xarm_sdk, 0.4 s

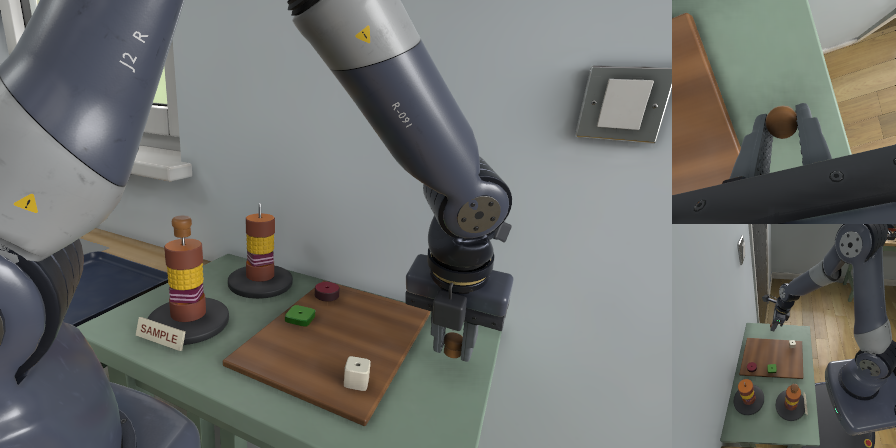R 363 -335 38, 29 -8 -95, -23 -97 1, 24. Camera -116 -294 347, 92 24 -32, 26 -96 5
arm.set_servo_cartesian([363.0, -335.1, 37.8, 179.4, -17.3, -13.1])
arm.set_gripper_position(189)

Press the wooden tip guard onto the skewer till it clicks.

arm.set_servo_cartesian([386.4, -268.0, 86.5, 179.5, -17.3, -0.6])
arm.set_gripper_position(127)
